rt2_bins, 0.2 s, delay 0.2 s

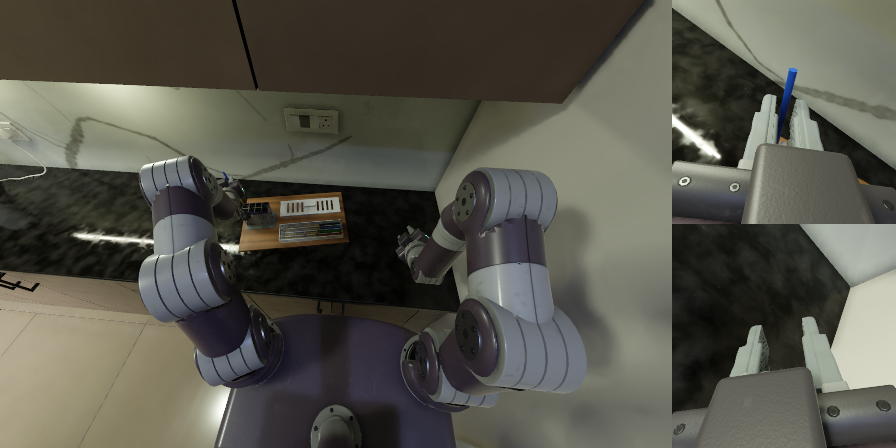R 440 -191 324, 82 -1 -58, 47 -58 67, 34. L 581 448 373, 84 42 -34, 48 -87 13, 16. Base. Head 5 54. Camera 16 8 947, 58 5 -81, 9 -100 0

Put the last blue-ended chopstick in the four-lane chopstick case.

0 128 128 128 128 128 128 164 128 128 128 128 128 128 255 128 128 128 128 128
